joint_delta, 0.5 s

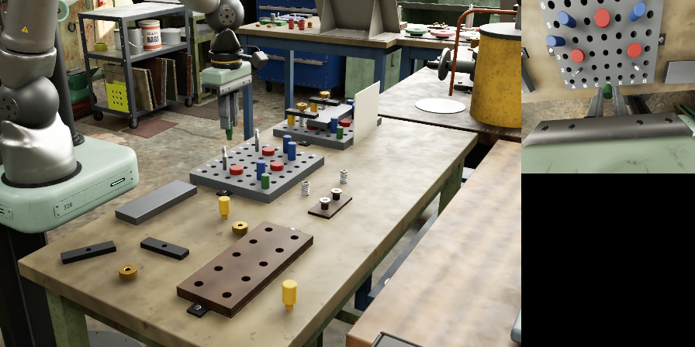R joints -10 12 30 120 -8 50 45, 365 244 102, 0 0 -100, 0 -100 0, 15. Torso joints 463. Base. Camera 1055 -666 483, -51 76 -40, 83 55 -2

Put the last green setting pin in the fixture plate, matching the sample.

R510540516522462447534485 B500500500
